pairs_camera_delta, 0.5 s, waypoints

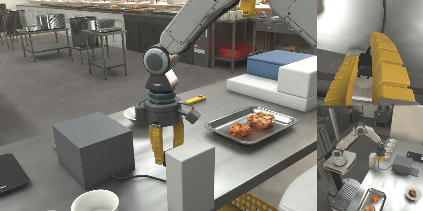R 15 123 799, 4 93 36, 38 -34 86, 40. Camera 513, -5 -93 -35

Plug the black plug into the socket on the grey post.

position x=+7 y=+3 z=-8 rotation rx=+0.0 ry=+0.0 rz=-0.1 grip=-9
